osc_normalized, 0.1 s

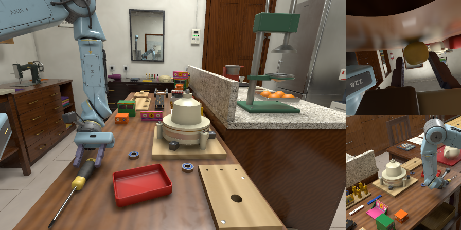R 353 -84 34, -44 -72 -54, 86 -52 0, 44. Base. Camera 323 -576 312, 53 79 -31, 84 -55 2

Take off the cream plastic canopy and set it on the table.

[0.054, -0.003, 0.063, 0.036, -0.020, 0.001, -0.22, 0.000, 0.000, 0.000]
